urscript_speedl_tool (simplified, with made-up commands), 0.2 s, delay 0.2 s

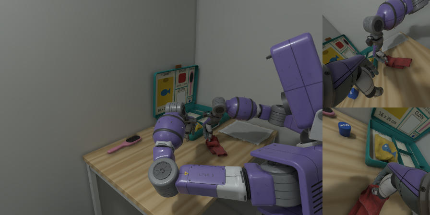R 253 548 1021, 7 97 -23, -28 24 93, 3, tips 16 40 123, 21 57 125, 4 58 125, -13 54 122. L 128 459 896, 8 98 15, -46 17 -87, 39, tips 15 -20 124, 21 -74 125, 4 -74 125, -13 -75 122. Base. Camera 581, -1 33 94, 100 2 0

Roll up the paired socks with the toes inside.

right: speedl(in_tool([0.002, -0.015, -0.028, -0.43, -0.01, 0.00]), a=5)
right: rq_move(255)
right: set_thumb([0.000, 0.000, 0.000])
right: set_index([0.000, 0.000, 0.000])
right: set_middle([0.000, 0.000, 0.000])
right: set_ring([0.000, 0.000, 0.000])
left: speedl(in_tool([0.000, 0.000, 0.000, 0.00, 0.00, 0.00]), a=5)
left: rq_move(150)
left: set_thumb([0.000, 0.000, 0.000])
left: set_index([0.000, 0.000, 0.000])
left: set_middle([0.000, 0.000, 0.000])
left: set_ring([0.000, 0.000, 0.000])
set_base([0.000, 0.000, 0.00])
